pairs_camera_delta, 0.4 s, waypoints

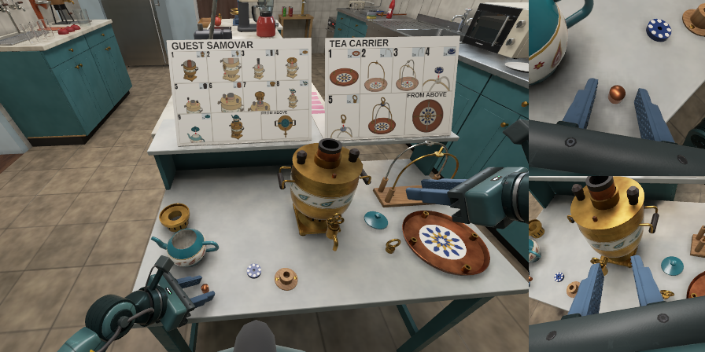R 281 24 435, -41 -2 91, 87 -33 38, 34. L -150 273 592, 54 15 83, 71 46 -54, 44. Base. Camera 1348, 0 -76 -64

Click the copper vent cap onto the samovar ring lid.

R: position x=+0 y=+0 z=+0 | L: position x=+0 y=+0 z=+0 rotation rx=+0.0 ry=-0.3 rz=-0.3 grip=-35 | base forward=+0 left=+0 turn_left=+0.0
